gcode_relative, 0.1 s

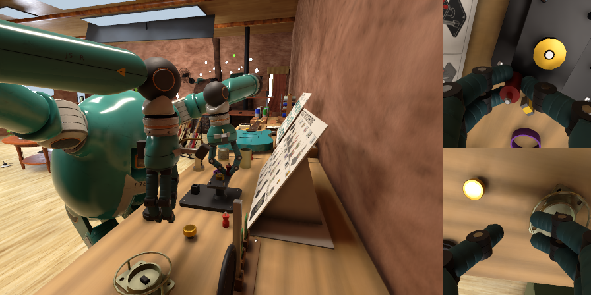R 443 -234 111, 0 0 -100, 43 -90 0, 25, tips 0 -22 146, 12 20 147, -12 20 147. L 420 59 88, 12 7 -99, -84 -52 -14, 7, tips 0 11 145, 12 -12 146, -12 -13 146. Base. Camera 710 -503 328, -47 85 -26, 88 48 -1

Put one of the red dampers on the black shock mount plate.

T1 G91 G1 X0.8 Y2.1 Z-1.0 A0.0 B0.0 C0.0 S24.7
T2 G91 G1 X0.0 Y0.0 Z0.0 A0.0 B0.0 C0.0 S0.0
T2 M100 (thumb) 0.0 2.5 2.2
T2 M100 (middle) 0.0 -0.2 1.1
